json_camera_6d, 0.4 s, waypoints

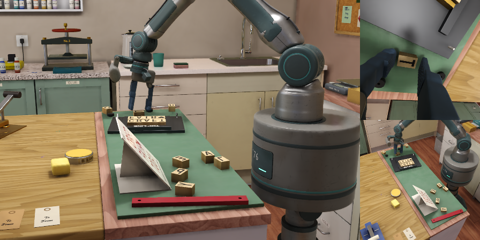R -179 -51 1742, -19 96 20, -96 -14 -26, 48. Base. Camera 429, 0 -97 -24
{"arm": {"position": [-0.179, -0.051, 1.742], "rotation": [0.219, 0.235, -0.947, -0.957, -0.137, -0.256], "gripper": 0.048}, "base": [0.000, 0.000, 0.000]}

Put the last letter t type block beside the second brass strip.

{"arm": {"position": [-0.179, -0.038, 1.745], "rotation": [0.219, 0.236, -0.947, -0.957, -0.137, -0.256], "gripper": 0.048}, "base": [0.000, 0.000, 0.000]}
